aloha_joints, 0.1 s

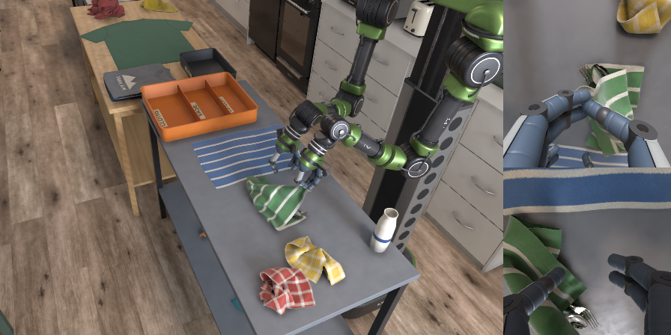R joints -26 3 111 -17 -77 -156, 500 -50 87, 0 0 -100, -100 -1 0, 50, tips 0 -35 145, 12 33 146, -12 33 147. L joints -18 5 119 -14 -86 -162, 509 114 141, 0 0 -100, 100 8 0, 0, tips 0 3 141, 12 -5 144, -12 -6 144. Torso joints 677. Base. Camera 1150 924 1083, -35 -67 -65, -90 42 5
[-0.306, 0.079, 2.074, -0.242, -1.495, -2.825, 0.00, 0.000, 0.003, 0.141, 0.012, -0.005, 0.144, -0.012, -0.006, 0.144, -0.457, 0.052, 1.935, -0.292, -1.346, -2.720, 0.40, 0.000, -0.035, 0.145, 0.012, 0.033, 0.146, -0.012, 0.033, 0.147, 0.677, 0.000, 0.000, 0.000]

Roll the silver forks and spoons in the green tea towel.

[-0.286, 0.075, 2.081, -0.230, -1.494, -2.841, 0.00, 0.000, -0.015, 0.129, 0.012, 0.012, 0.135, -0.012, 0.012, 0.134, -0.501, 0.070, 1.878, -0.321, -1.322, -2.669, 0.32, 0.000, -0.030, 0.145, 0.012, 0.029, 0.146, -0.012, 0.028, 0.146, 0.677, 0.000, 0.000, 0.000]
